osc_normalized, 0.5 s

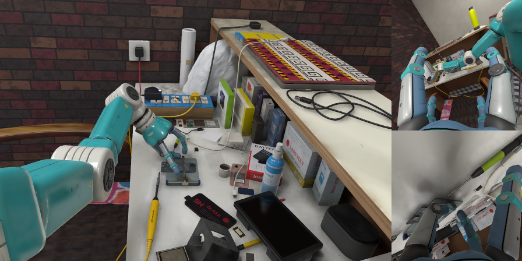R 586 -537 27, -8 -70 -71, -8 -70 71, 6, tips 0 -10 123, 97 0 108, 0 10 123, -96 0 109. L 339 61 326, 8 -99 -7, -95 -10 31, 126, tips 0 73 123, 73 0 123, 0 -73 123, -73 0 123. Camera -131 -443 528, 85 -16 -51, -14 -99 7

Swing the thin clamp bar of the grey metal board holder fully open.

[-0.008, -0.005, -0.033, 0.043, -0.041, -0.026, 0.90, 0.000, 0.000, 0.000, 0.000, 0.000, 0.000, 0.000, 0.000, 0.000, 0.000, 0.000, 0.000, 0.000, 0.000, 0.000, 0.000, 0.000, 0.000, -1.00, 0.000, 0.000, 0.000, 0.000, 0.000, 0.000, 0.000, 0.000, 0.000, 0.000, 0.000, 0.000]
